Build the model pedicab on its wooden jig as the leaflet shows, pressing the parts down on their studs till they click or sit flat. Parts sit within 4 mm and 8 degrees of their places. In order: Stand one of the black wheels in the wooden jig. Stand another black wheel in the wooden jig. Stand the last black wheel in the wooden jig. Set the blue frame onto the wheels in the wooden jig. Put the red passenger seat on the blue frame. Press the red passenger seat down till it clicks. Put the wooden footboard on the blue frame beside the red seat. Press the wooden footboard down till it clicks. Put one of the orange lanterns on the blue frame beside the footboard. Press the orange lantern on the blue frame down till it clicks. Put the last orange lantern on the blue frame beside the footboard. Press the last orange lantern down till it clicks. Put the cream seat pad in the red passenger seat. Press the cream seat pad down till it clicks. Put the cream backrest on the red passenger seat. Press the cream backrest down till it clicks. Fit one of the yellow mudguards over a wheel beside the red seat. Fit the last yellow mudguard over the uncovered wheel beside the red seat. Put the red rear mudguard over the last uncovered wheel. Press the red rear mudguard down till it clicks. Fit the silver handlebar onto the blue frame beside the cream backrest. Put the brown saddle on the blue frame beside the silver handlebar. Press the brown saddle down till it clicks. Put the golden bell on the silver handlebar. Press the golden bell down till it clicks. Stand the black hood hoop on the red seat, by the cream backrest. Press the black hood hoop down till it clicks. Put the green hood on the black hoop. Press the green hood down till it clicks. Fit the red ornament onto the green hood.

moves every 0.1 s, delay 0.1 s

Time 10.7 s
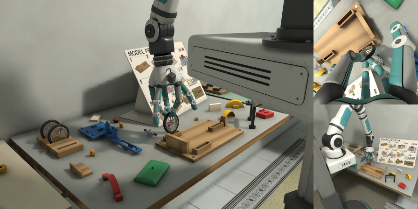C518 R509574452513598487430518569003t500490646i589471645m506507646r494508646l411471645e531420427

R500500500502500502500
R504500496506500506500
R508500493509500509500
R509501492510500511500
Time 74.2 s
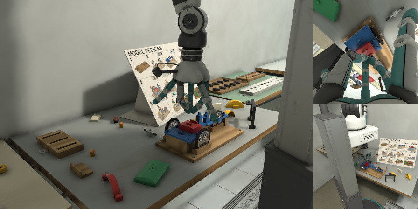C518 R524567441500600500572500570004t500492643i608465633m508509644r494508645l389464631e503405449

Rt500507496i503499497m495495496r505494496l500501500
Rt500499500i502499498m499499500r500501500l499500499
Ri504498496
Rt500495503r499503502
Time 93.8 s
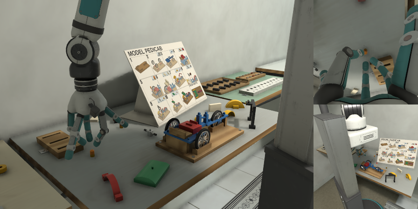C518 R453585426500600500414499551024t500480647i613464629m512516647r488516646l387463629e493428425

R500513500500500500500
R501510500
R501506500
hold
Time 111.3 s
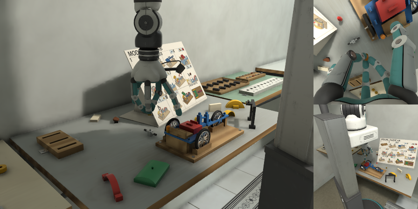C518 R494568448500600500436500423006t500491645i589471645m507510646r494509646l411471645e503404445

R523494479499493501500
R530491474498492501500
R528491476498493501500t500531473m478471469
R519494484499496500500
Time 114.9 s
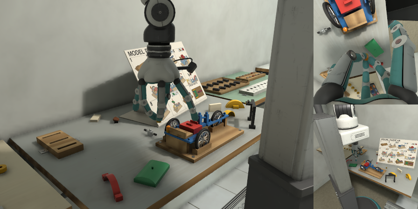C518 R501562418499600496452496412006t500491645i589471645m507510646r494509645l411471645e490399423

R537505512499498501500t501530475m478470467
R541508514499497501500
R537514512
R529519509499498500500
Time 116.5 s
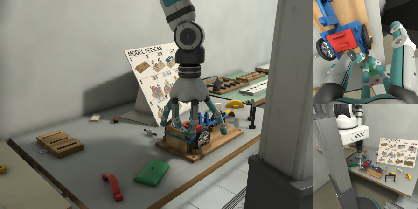C518 R522577425502600494457495410006t500491645i589471645m507510646r494509645l411471645e488418442

R501503500t501530475
Rt501530475
Rt501530475m478470466
Rt501530475
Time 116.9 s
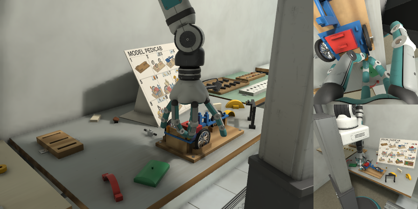C518 R521578425502600494457495410006t500491645i589471645m507510646r494509645l411471645e488420442

Rt501524483m482476477r517480481
R501500500t500509495m493491494r506493495
R501501500t500500499m500501500r500501500
Rt500500499r500501500
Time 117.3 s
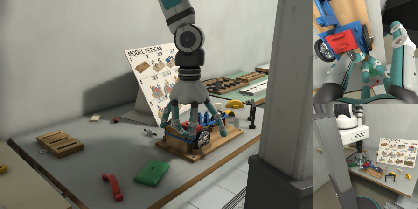C518 R521578425502600494457495410007t500489646i589471645m508510646r494509646l411471645e488420442

Rt500500499m500501500
Rt500500499m500500499r500500499
Rt500497499i503499499m501502499r498502499l497499499
Rr498503499
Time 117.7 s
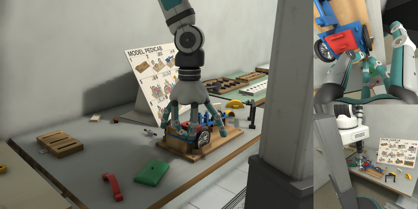C518 R522578425502600494457495410011t500488645i589471645m509512647r493511646l411471645e488420443

Ri502499499
R501496500t500498501i508497495r499502501l491497495
R501492500i514495491r499501501l485496491
R502489499t500498502i516495489m501501501l485495490
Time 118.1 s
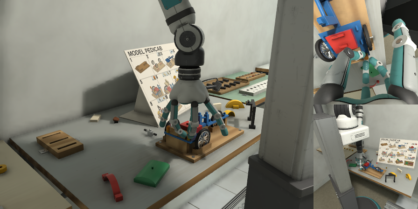C518 R521577425502600494457495410016t500485645i595469642m510513646r491514646l405469642e488420443

R502489499l488497491
R501493500i507498494l492498493
R501497500i505498495l494498495
hold
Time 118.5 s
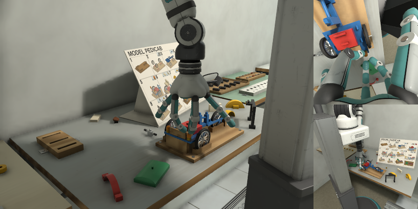C518 R522574425502600494457495410019t500483647i609464632m510514647r490514646l390465631e489416442

hold
R501500498504500501500t500502500i502500499m499498500
R501500496506500502500t500505500m497496500r502497501
R501499497505500501500t500505500m497496500
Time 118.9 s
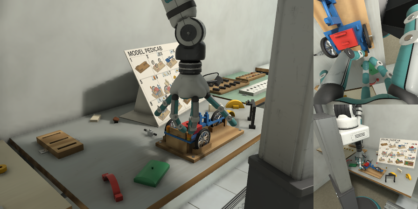C518 R522574425501600497457498410017t500484647i613463629m510514647r490514646l387463629e488416440

Rt500506500m497495500r503496500
Rt500506500m497495500r503495500
Rt500505500m496495500r503495500
Rt500506500m495494501r504495500
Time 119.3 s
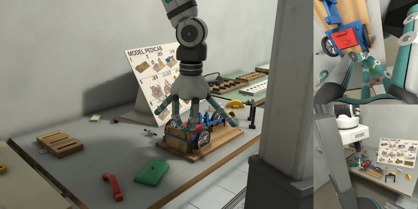C518 R521574424500600500457500410005t500491647i613464629m507508647r493509647l387463629e486416436

Rm495495501r505494501
R501502499t500506497i499500501m495494496r506494497l501500501
R501505500t500517489i497501503m487485490r512486489l504501503
R502508500t500512493i494502505m490489494r509490493l506502505
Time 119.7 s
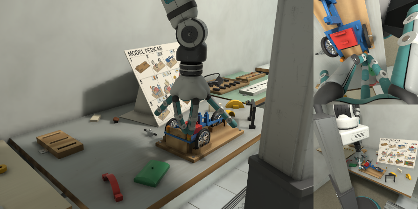C518 R521575424501600500457500410000t500494647i613464629m506505649r494505649l387463629e486417435

R502511500t500507496i493502506m492493497r507494496l506502505
R501513500i494502505l506502505
R501517500i495501504l506502505
R500517500i499500501l503501502
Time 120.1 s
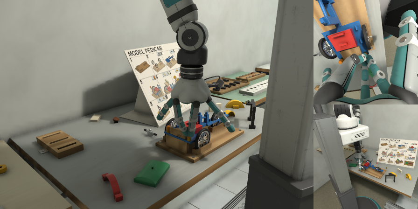C518 R522576424501600500457500410000t500494647i605466636m505504650r493505649l395466636e486419436

Ri501500499l499500499
Ri504499497r507495496l497499498
Ri504499497l496499497
R499515502
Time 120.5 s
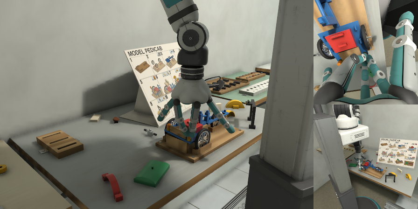C518 R522576424501600500457500410000t500494647i605466636m506504650r493505649l394465635e485419435

R499511502
R499506502
R499503502
R500500501
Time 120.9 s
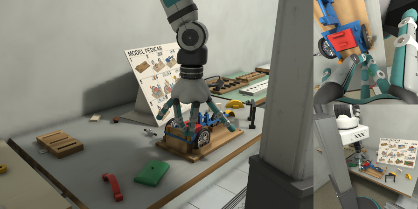C518 R522576424501600500457500410000t500494647i608465634m505504650r493505649l393465634e486419435

R501497501i502499498
R501494500
R501489500
R501484500
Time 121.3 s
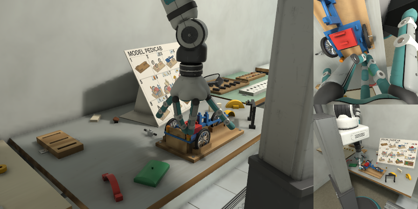C518 R522574424501600500457500410000t500494647i608465634m506504650r493505649l393465634e486417436

R501479500t500509495m492493495r508494495
R502478500t500510495
R502485500t500510494i501500499m491492494r509493494l501500501
Rt500510494
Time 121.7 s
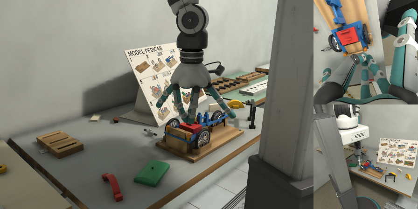C518 R522565425500600500457500410000t500494647i607465634m506504650r493505649l393465634e488408435

Rt500508495i498501501m492493495r507494495l506502504
Rt500504498m494496497r505497497l505502504
Ri501500499m495497497l503501502
Ri504499497r505497497
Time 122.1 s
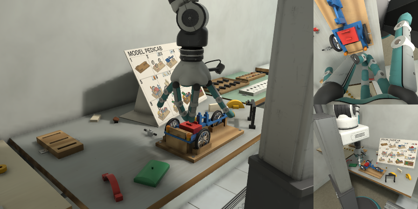C518 R522565425501600500457500410000t500494647i602467638m506505651r493505649l398467638e489407435

Rt500504497i505498496l499500499
Ri505498496
Rm494496497
R500497500
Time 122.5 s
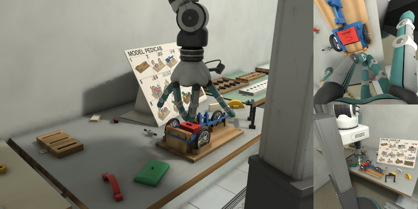C518 R522565425501600500457500410000t500494647i606466636m506505650r493505649l397467637e489407435

R496487503499501501500t500500499i503499498m496499498r503499498l497499498
R489480507498503501500t500494499i504499496m500505498r500504498l493498494
R476485516498505501500t500491500m504510499r498507498l491497493
R464495524499506501500
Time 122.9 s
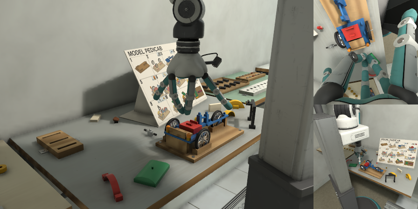C518 R518560427500600498454498411003t500491646i608465634m506506649r493507648l393465634e492400437

R458503528499507500500m502505498
R456507528500508499500t500499500l499500499
R457509528502507499500
R458510527502507499500
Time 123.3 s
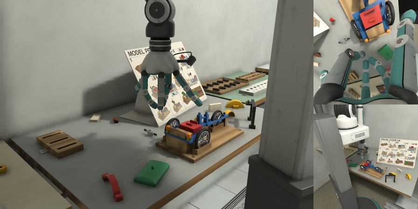C518 R499561439500600498445498417014t500485647i607466635m509512647r491512647l388464630e496396442

R458511527502507499500m500499500l498499498
R458511527500507500500
R462509524498507501500
R466508522496506502500l499500499
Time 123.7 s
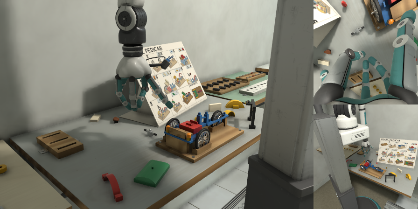C518 R481566451501600499437500423014t500485647i607466635m509512647r491512647l387463629e495402444

R465510524494506503500r500499500
R461512527491507504500
R459515528490508504500
R461517526490507504500l498499498
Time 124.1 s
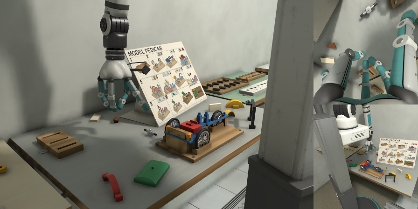C518 R464571462497599488429489430013t500485647i607466635m509512647r491512647l389464631e495411452

R469520521492506503500
R478521515495505502500
R488521508498504501500l500500499
R496518503499502501500
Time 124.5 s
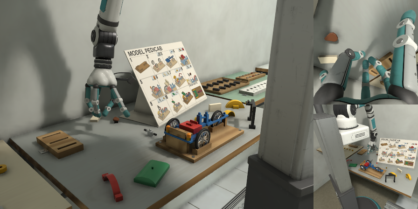C518 R451581470492597478424480438013t500485647i607466635m509512647r491511647l387463629e495427458

R501509500
R502502500
Rl500500501
hold
